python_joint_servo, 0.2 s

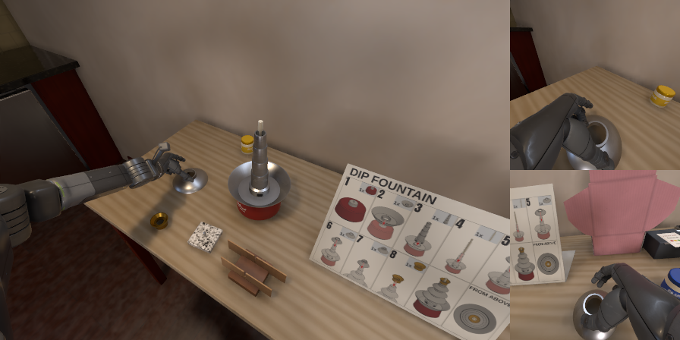R joints -21 10 81 98 75 -89 -17, 137 -540 64, 40 52 -75, 80 -61 0, 60, tips 15 9 125, 24 85 125, 6 85 126, -10 40 66, -21 39 59. L joints 60 55 -90 68 -142 13 -73, 618 386 63, 41 -52 -75, -79 -62 0, 72, tips 15 12 123, 15 -106 124, 6 -44 75, -10 -40 66, -22 -39 59. Torso joints 386. Base. Head 11 45. Camera 69 17 661, 70 14 -70, 20 -98 0
right.servo_j([-0.372, 0.172, 1.408, 1.716, 1.307, -1.550, -0.296])
right.gripper.move(0.060)
right.move_thumb(0.015, 0.009, 0.125)
right.move_index(0.024, 0.085, 0.125)
right.move_middle(0.006, 0.085, 0.126)
right.move_ring(-0.010, 0.040, 0.066)
right.move_little(-0.021, 0.039, 0.059)
left.servo_j([1.054, 0.955, -1.563, 1.179, -2.483, 0.225, -1.276])
left.gripper.move(0.072)
left.move_thumb(0.015, 0.012, 0.123)
left.move_index(0.015, -0.106, 0.124)
left.move_middle(0.006, -0.044, 0.075)
left.move_ring(-0.010, -0.040, 0.066)
left.move_little(-0.022, -0.039, 0.059)
torso.move(0.386)
base.move(0.000, 0.000, 0.000)
head.move(0.200, 0.780)

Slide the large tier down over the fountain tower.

right.move_thumb(0.015, 0.009, 0.124)
right.move_middle(0.006, 0.085, 0.125)
left.servo_j([1.027, 0.939, -1.550, 1.144, -2.497, 0.201, -1.273])
left.gripper.move(0.055)
left.move_thumb(0.016, -0.002, 0.125)
left.move_index(0.015, -0.091, 0.126)
left.move_middle(0.006, -0.044, 0.074)
left.move_little(-0.021, -0.039, 0.059)
